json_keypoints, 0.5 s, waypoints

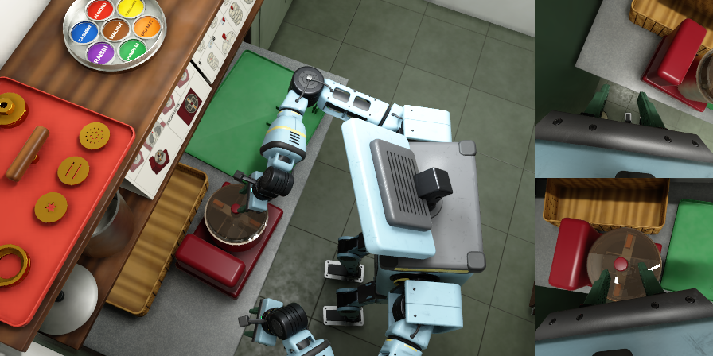R 490 -61 293, 47 0 -88, 0 -100 1, 50. L 432 301 320, 43 -5 -90, -13 -99 -1, 50. Base. Camera 417 470 1797, 0 -38 -93, -100 -7 3
{"right": {"points": [433.9, -60.5, 398.9, 490.3, -26.2, 292.8, 490.5, -96.0, 293.3]}, "left": {"points": [379.7, 307.2, 428.4, 427.3, 266.4, 320.2, 436.4, 336.1, 320.8]}, "base": [0.0, 0.0, 0.000]}

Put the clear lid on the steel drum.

{"right": {"points": [342.8, -98.8, 415.1, 398.9, -64.7, 308.7, 399.1, -134.4, 309.3]}, "left": {"points": [380.0, 306.8, 427.9, 427.5, 266.1, 319.7, 436.7, 335.8, 320.3]}, "base": [0.0, 0.1, 0.000]}
